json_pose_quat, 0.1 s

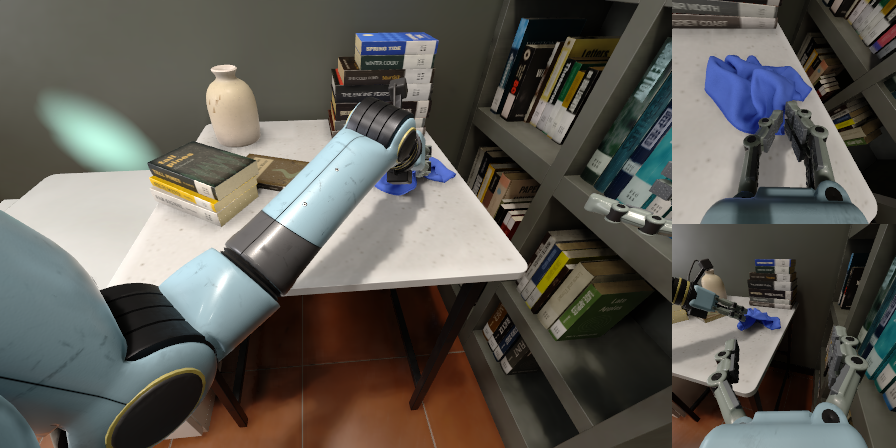R 613 -26 892, 50 86 -7, 87 -49 5, 104. L 612 257 821, 81 12 -58, 32 -91 25, 3. Head 40 41. Camera 139 54 1101, 58 49 -66, 64 -77 0
{"right": {"position": [0.613, -0.026, 0.892], "rotation": [0.328, -0.624, -0.381, -0.598], "gripper": 0.104}, "left": {"position": [0.612, 0.257, 0.821], "rotation": [0.036, 0.864, 0.203, 0.458], "gripper": 0.003}, "head": [0.698, 0.715]}

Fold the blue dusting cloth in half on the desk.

{"left": {"position": [0.614, 0.256, 0.830], "rotation": [0.042, 0.864, 0.211, 0.456], "gripper": 0.006}}
